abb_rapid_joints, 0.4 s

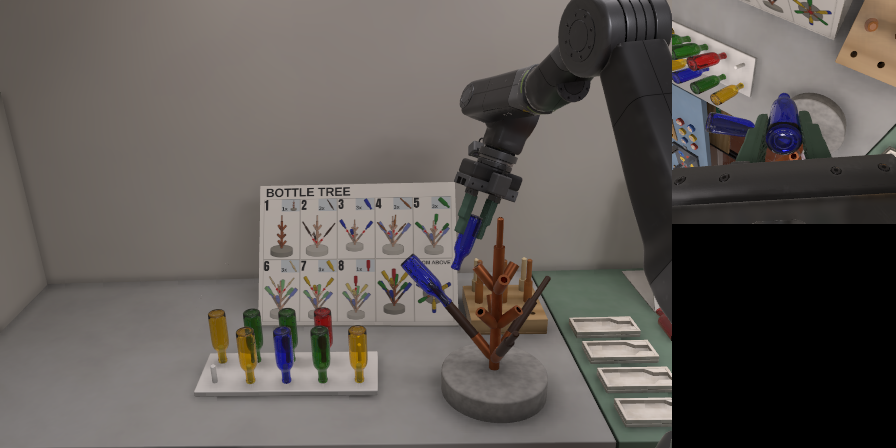R joints 32 48 57 25 82 -9, 582 -287 240, 13 40 -91, -44 -80 -42, 32. Torso joints 491. Base. Camera -10 685 712, 64 -67 -37, -73 -68 -5
MoveAbsJ [31.9,48.5,57.0,24.6,81.6,-9.1], vmax, fine, tool0;
g_MoveTo 31.6;
Set_torso [491.3];
Set_base [0.0,0.0,0.0];

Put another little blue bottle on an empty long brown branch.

MoveAbsJ [43.7,47.3,58.3,31.7,91.7,-9.0], vmax, fine, tool0;
g_MoveTo 0.0;
Set_base [-0.1,0.0,0.0];
